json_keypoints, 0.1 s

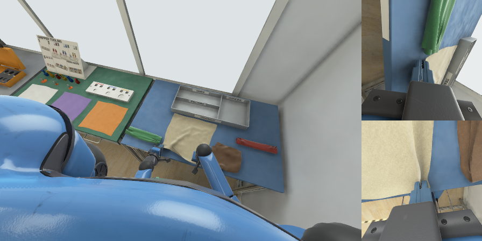R 334 -26 18, 0 0 -100, 1 -100 0, 3. L 360 235 24, 77 1 -64, 64 1 77, 3. Base. Camera 95 20 898, 49 15 -86, 29 -96 0
{"right": {"points": [333.6, -26.0, 137.5, 334.0, -14.7, 17.5, 334.1, -37.3, 17.5]}, "left": {"points": [267.6, 234.3, 100.6, 366.9, 235.2, 32.2, 352.4, 235.0, 14.9]}, "base": [0.0, 0.0, 0.000]}

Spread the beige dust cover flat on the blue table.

{"right": {"points": [333.7, -26.1, 137.3, 334.0, -15.4, 17.3, 334.1, -36.5, 17.3]}, "left": {"points": [268.0, 234.1, 100.6, 366.7, 234.9, 31.6, 353.4, 234.7, 15.7]}}
